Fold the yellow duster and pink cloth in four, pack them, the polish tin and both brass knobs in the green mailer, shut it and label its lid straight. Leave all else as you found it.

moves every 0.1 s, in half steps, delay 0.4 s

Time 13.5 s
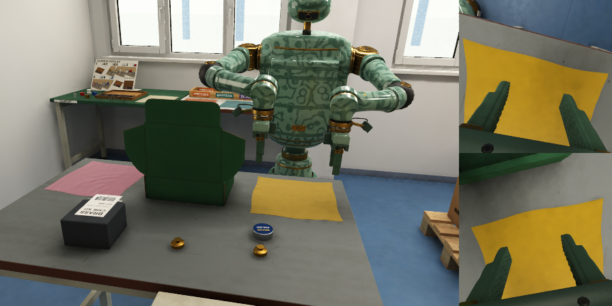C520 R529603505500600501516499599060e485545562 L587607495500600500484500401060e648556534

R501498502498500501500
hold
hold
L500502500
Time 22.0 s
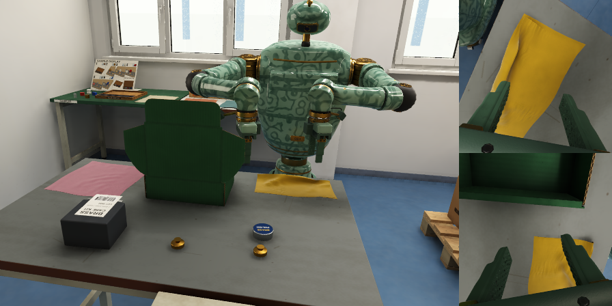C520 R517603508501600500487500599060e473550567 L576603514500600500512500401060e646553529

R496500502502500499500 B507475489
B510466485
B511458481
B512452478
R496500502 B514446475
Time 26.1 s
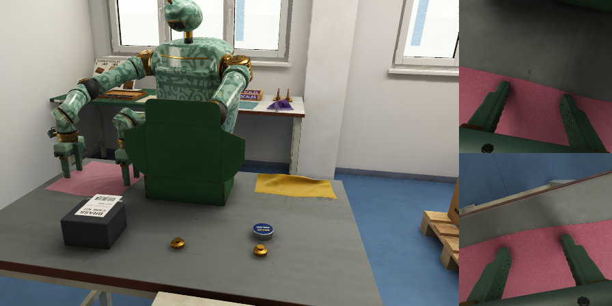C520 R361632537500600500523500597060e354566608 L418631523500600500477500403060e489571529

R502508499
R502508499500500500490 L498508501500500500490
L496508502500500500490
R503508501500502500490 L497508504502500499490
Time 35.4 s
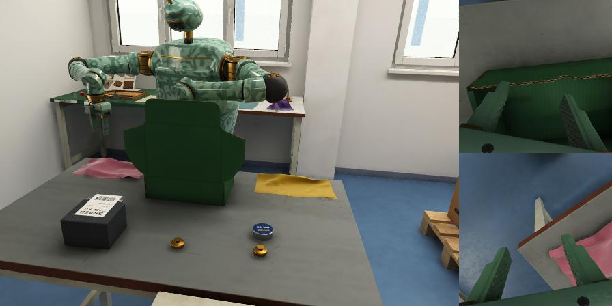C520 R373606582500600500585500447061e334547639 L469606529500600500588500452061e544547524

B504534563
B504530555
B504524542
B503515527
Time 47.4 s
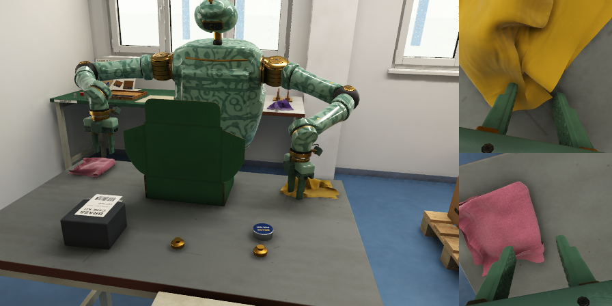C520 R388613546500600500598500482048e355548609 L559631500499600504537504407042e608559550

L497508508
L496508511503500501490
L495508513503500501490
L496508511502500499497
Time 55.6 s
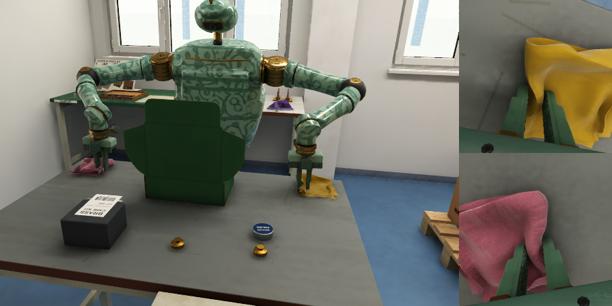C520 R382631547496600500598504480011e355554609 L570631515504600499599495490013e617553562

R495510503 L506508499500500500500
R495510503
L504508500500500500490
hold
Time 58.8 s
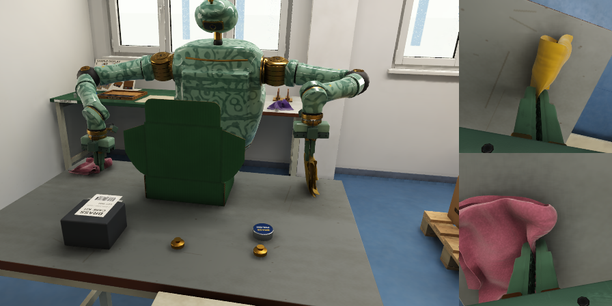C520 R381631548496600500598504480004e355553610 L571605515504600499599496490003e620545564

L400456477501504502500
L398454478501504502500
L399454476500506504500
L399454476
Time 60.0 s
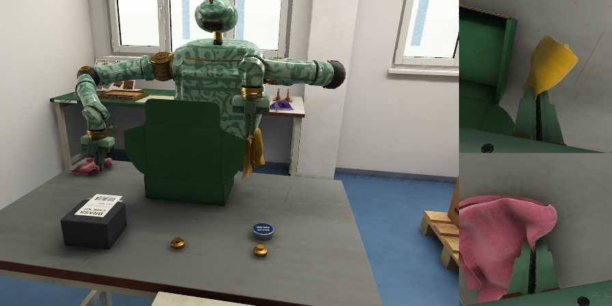C520 R381631548496600500598504480004e355553610 L514582503501600500598499482003e579534527

L440566509499500494500
L443566510497500495500
L441560511498500496500
L441556511497500495500
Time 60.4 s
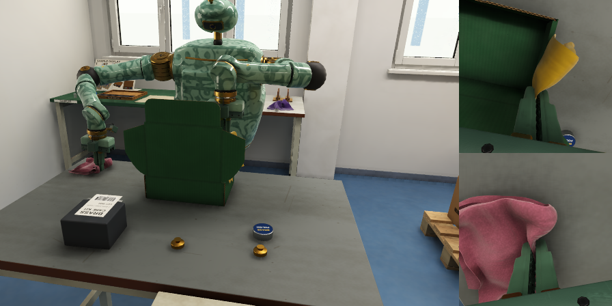C520 R381631548496600500598504480004e355553610 L495590504502600500598498482003e562539523

L443554510499500494500
L444552509499500494500
L446550508497502493500
L449548509497502493500
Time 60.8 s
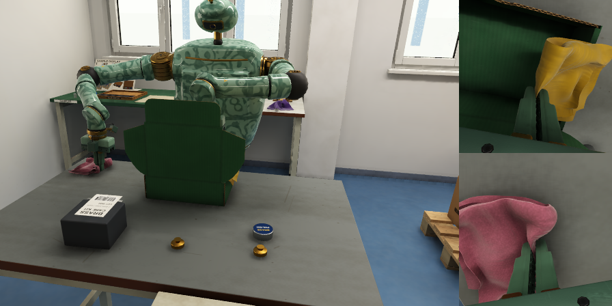C520 R381631548496600500598504480004e355553610 L483602506506600499598493482003e548546522

L453548509498500492500
L455546508498500492500
L456544506497500493500
L461540506497500495500
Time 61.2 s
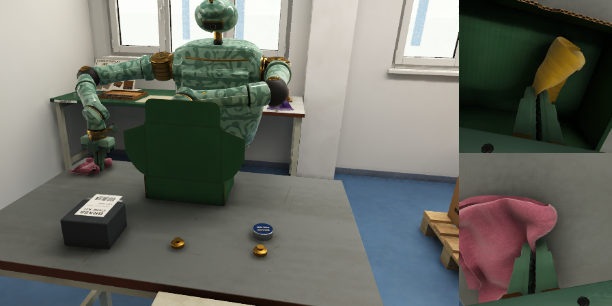C520 R381631548496600500598504480004e355553610 L470614508513599498597487482003e533551525

L465534506499500498520
L476524505
L486514503
L493506499
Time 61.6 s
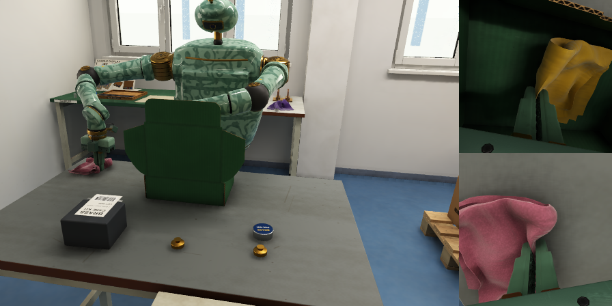C520 R381631548496600500598504480004e355553610 L461623510519598497597481483003e519557530

R496504502 L493502499
R496488502 L487498502
R498464501 L482492504
R501436502 L480476505499502503500
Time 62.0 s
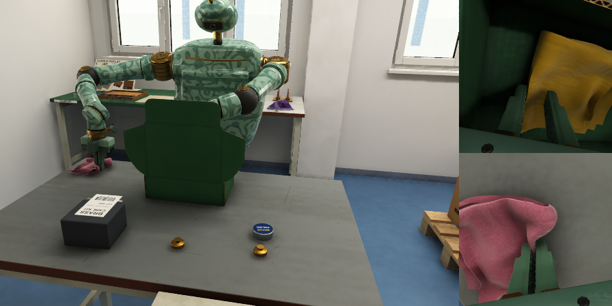C520 R381631548496600500598504480004e355553610 L457627510519598497597481483023e515559533

R503416501 L487458504500500504500
R506410499 L505440506503500510500
R511412495 L526428507502500513500
R531422481502500499500 L545422511503500514500
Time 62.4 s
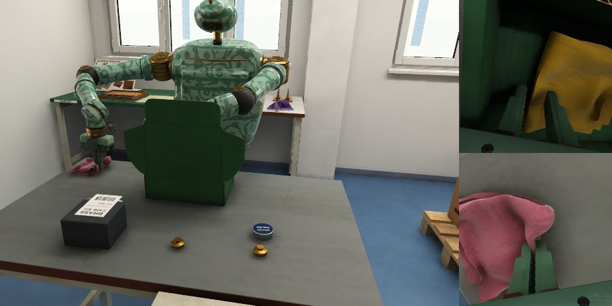C520 R380626548496600500598504480003e354551612 L454626511519598497597481482023e512558534

R553436468 L562424514505500515500
R572446456501500497500 L579440513504500513500
R583452451 L594460510503500507500e612484479
R586454449499498498500e529480413 L604474507504500503500
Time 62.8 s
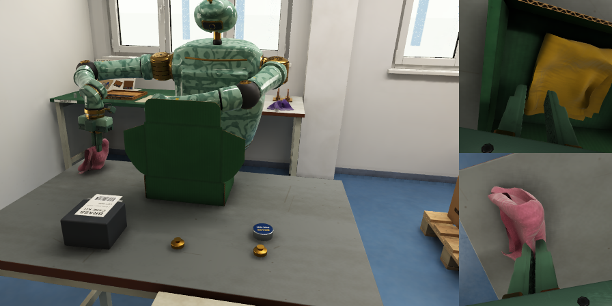C520 R382608547496600500598504480003e354546611 L457612512511599497598489482023e524550527

R588454448499498498500 L609484505504500503500
R588454448 L612486506
R586456449499498498500 L613488508503500501500
R581458452498498496500 L612490510
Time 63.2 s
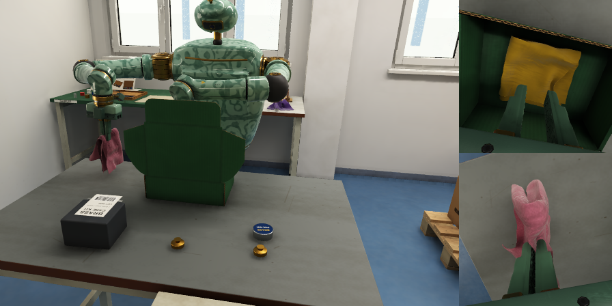C520 R398596537497600501598503480003e359544594 L474601514502600499598498482023e548545522

R572462456 L611492513e611502533
R550472471 L611494517500500500500e607506541
R530484483499500498500 L612496521e605504551
R513492494 L612496524502500499500
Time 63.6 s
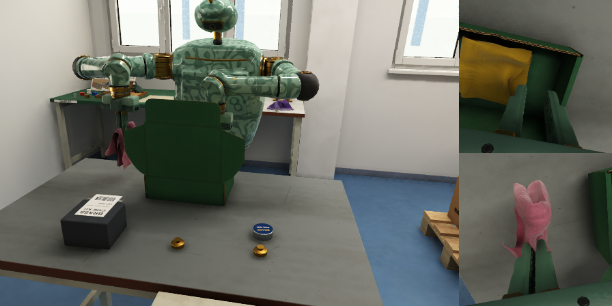C520 R419585524499600500598501482003e369538576 L501598516500600500598500482023e572543525

L610498525
L610500525
L611500522
L611498522
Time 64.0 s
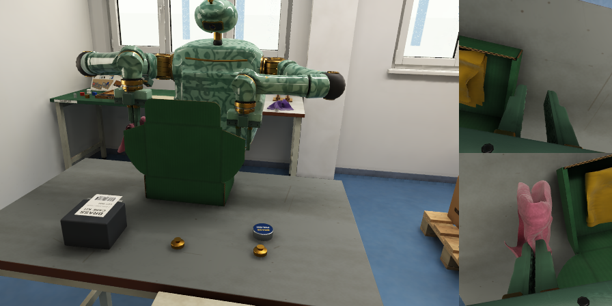C520 R426581520500600500598500482003e374535569 L521596519499600499598500481023e595544536

L609498523
L600500523
L585500519
L554500511
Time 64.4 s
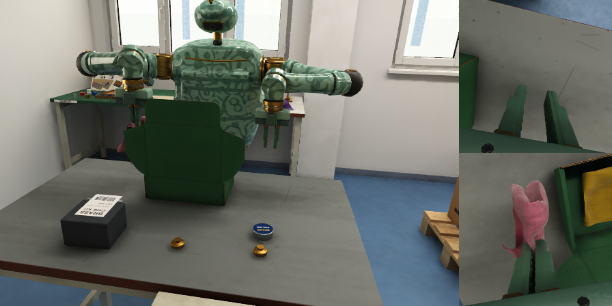C520 R426581520500600500598500482003e374535569 L548596524499600499598500482023e614544554

L527500505
L510500502
hold
hold
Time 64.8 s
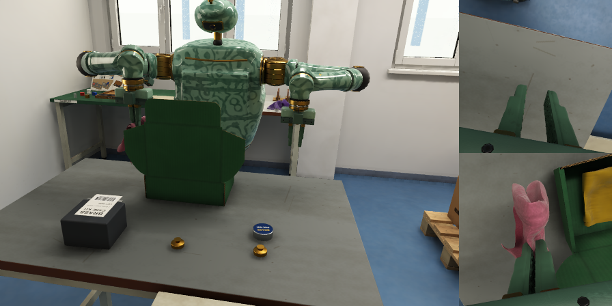C520 R426581520500600500598500482003e374535569 L565596527500600500598500481023e623542571

hold
hold
hold
hold
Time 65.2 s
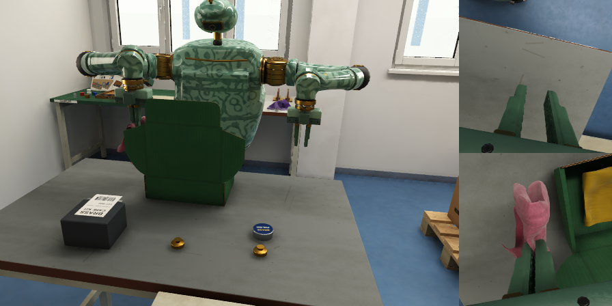C520 R426581520500600500598500482003e374535569 L566596527500600500598500482023e623542572

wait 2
R513502496
R531504490
R555508480
R574512473
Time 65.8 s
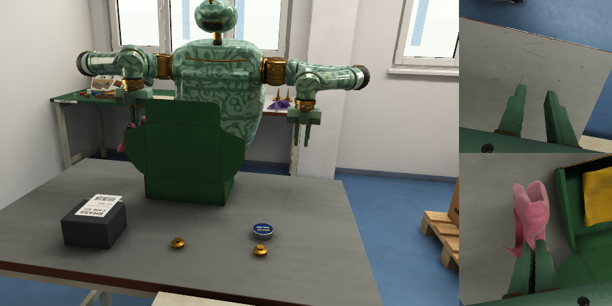C520 R426581520500600500598500482003e374535569 L566596527500600500598500482023e623542572

R578524473
R575538477499500503500
R567552483500500504500
R561562488500500504500
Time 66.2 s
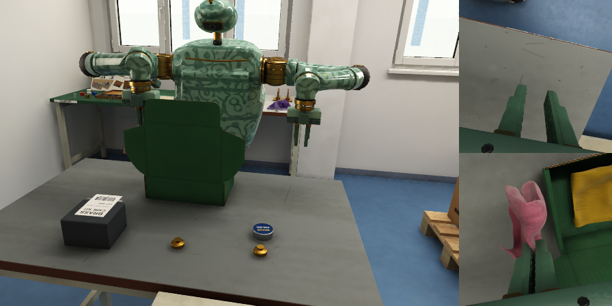C520 R437583516500600500598500482003e382535562 L566596527500600500598500482023e623542572

R557562490500500504500e555542471
R560558491501500506500
R562552490499500507500
R560550491499500507500
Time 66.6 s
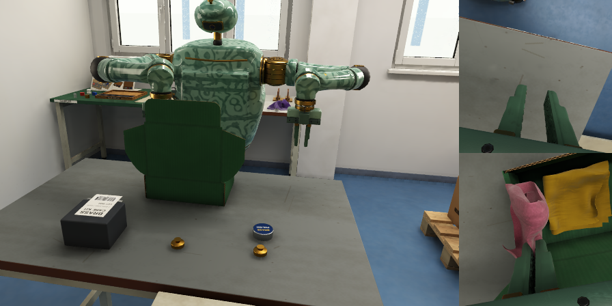C520 R453596511496600501598504482003e395540553 L566596527500600500598500482023e623542572

R556548491499500507500
R554548492501500506500
R551544491502500508500
R549544492500500509500
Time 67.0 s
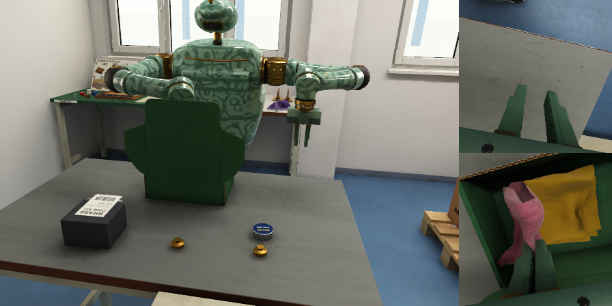C520 R466607509491600502598509482003e409547547 L566596527500600500598500482023e623542572

R545544492500500509500
R543542492499500507500
R539538494
R536534496499498503500
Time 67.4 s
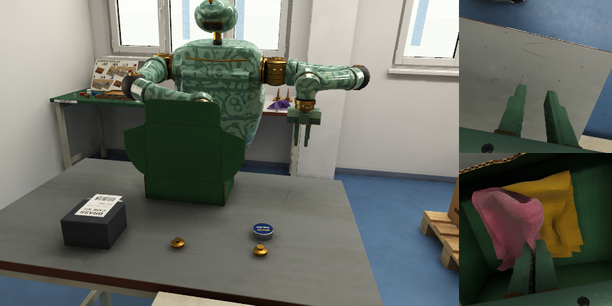C520 R476616507485599503597515482003e424552545 L566596527500600500598500482023e623542572

R525524497
R514512497500500500519
R506504499
hold
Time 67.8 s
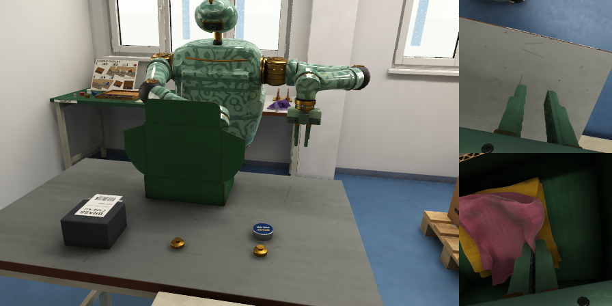C520 R485625505481598504596519482003e438557546 L566596527500600500598500482023e623542572

R500496500
hold
hold
hold
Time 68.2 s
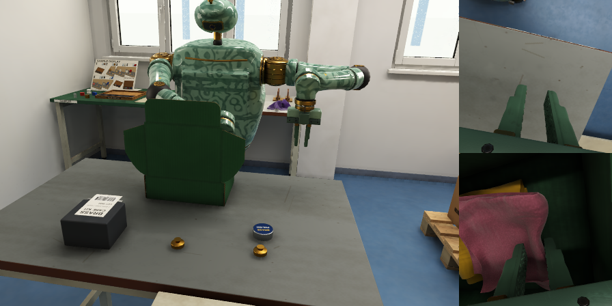C520 R487627505481598504596519482022e441559546 L566596527500600500598500482023e623542572

R506500499 L494502487496502502506
R513498498 L484506468493504503532
R519490498499500498500 L471512441489508505500
R521478497498500496500 L462516416486512509525
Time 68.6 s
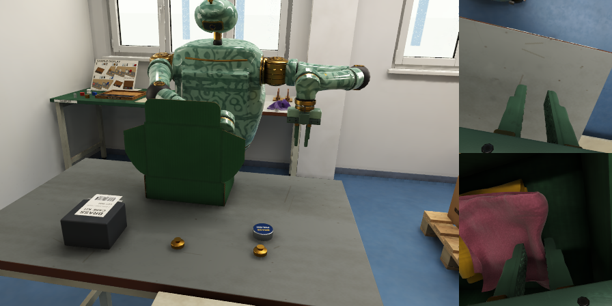C520 R487626505481598504596519482022e441558546 L566596527500600500598500481023e623542572

R510456502499500494500 L455518404485514510500
R495438509497500490500 L453518398482514509507
R474424519497500486500 L452520397479514508500
R457420530497500484500 L452520397479514508500
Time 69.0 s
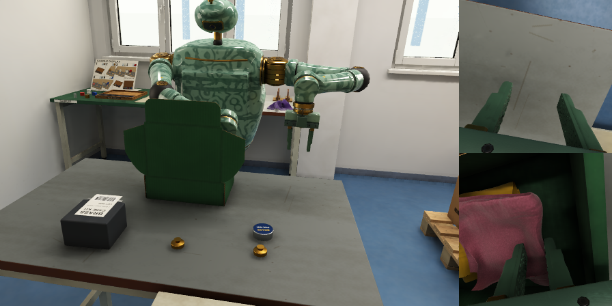C520 R490624504482598503597518482022e444557547 L561599515496600494597502476079e620544564

R438432537497500486500 L452518397479514508500
R424448541499500489500 L452518397479514508500e455522453
R412464543501500493500 L454518396478514509500e451522455
R404478545503500496500 L454518396477514507500
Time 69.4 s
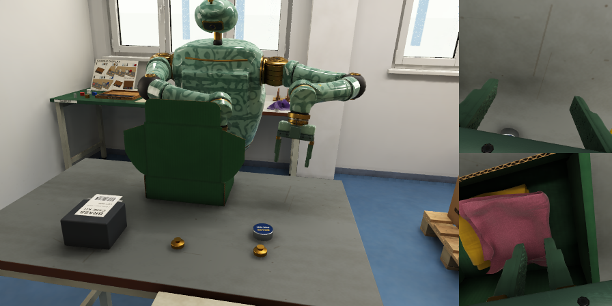C520 R485607509493600500598506482022e428549544 L549604491488597481593505464086e611549551

R398486545e395496540 L454518396478514506500
R398486545502500499500e397500550 L453516398478512506500
R398488545501500497500 L459514411480510505500
R398490547 L468510429482510504500
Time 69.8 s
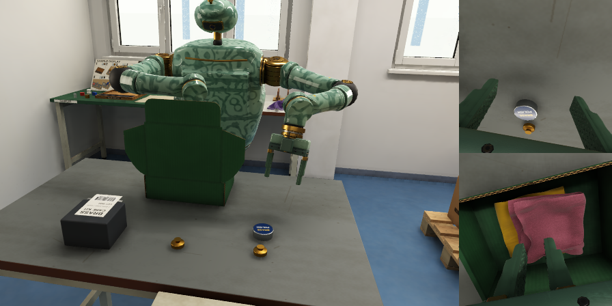C520 R466600518498600499598502482022e404544549 L539608468480593469588504453086e600555541

R399494553 L481506456487506502500
R403494556 L492502479
R403496561 L497498493
R403498561502500499500 L499498498498500501500
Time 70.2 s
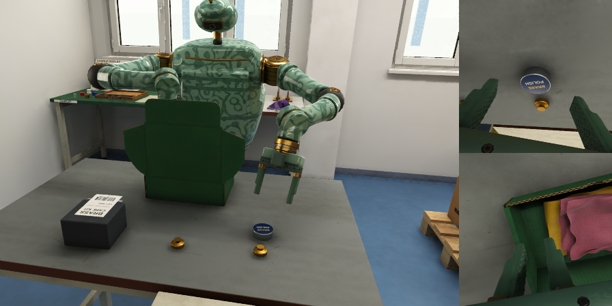C520 R446598526500600499598500482022e383544561 L532611452474588461585501447086e586559533

R403500561
R405500562
R405498562
R405498560
